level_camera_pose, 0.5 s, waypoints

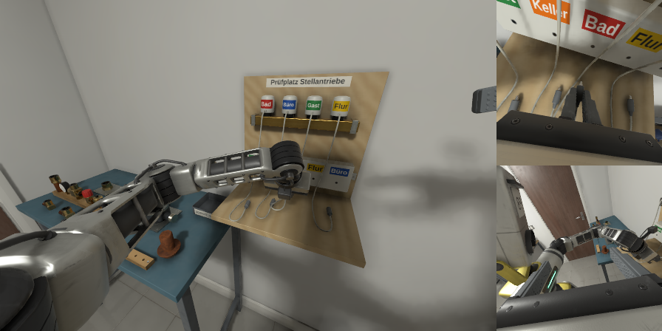R 200 -2 100, -93 25 26, 30 13 94, 110. L 120 290 434, 21 78 59, 94 0 -33, 12. Base. Camera 341, 0 41 91, 100 0 0
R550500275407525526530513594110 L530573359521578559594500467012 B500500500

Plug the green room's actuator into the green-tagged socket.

L503566367521579558594500466000
